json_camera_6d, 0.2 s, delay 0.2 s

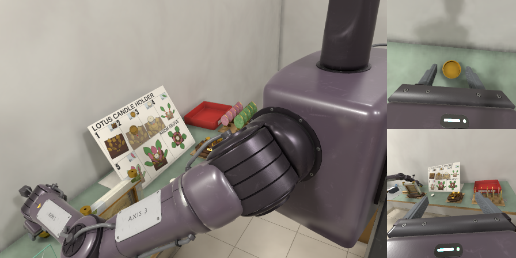R 464 -151 1083, -96 9 25, 20 -37 91, 110. L -472 314 920, -44 57 69, 54 -45 71, 66. Base. Camera 713, -9 -87 -48
{"right": {"position": [0.464, -0.151, 1.083], "rotation": [-0.175, -0.924, -0.339, 0.202, -0.371, 0.906], "gripper": 0.110}, "left": {"position": [-0.472, 0.314, 0.920], "rotation": [-0.718, -0.686, 0.115, 0.542, -0.447, 0.712], "gripper": 0.066}, "base": [0.000, 0.000, 0.000]}

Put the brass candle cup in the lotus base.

{"right": {"position": [0.465, -0.151, 1.083], "rotation": [-0.175, -0.924, -0.341, 0.202, -0.372, 0.906], "gripper": 0.110}, "left": {"position": [-0.472, 0.316, 0.921], "rotation": [-0.718, -0.687, 0.115, 0.542, -0.447, 0.712], "gripper": 0.032}, "base": [0.000, 0.000, 0.000]}
